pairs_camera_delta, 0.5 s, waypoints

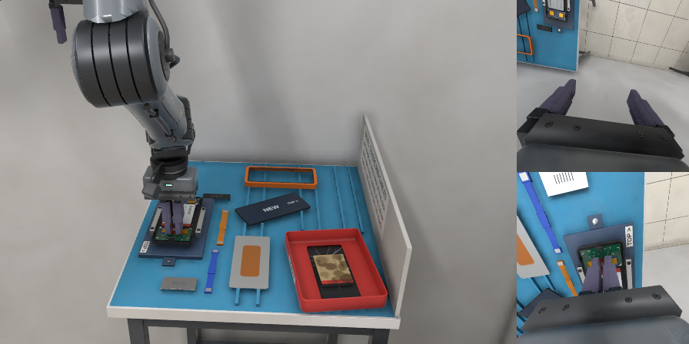R -167 106 1065, -2 87 48, -100 -3 3, 9. L -366 -287 1145, -1 87 49, -100 -3 3, 94. Base. Camera 655, 2 -87 -49

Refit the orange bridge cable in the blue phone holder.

R: position x=+1 y=-8 z=-4 rotation rx=+0.1 ry=+0.0 rz=+0.0 grip=+15 | L: position x=+0 y=+0 z=+0 | base forward=+0 left=+0 turn_left=+0.0
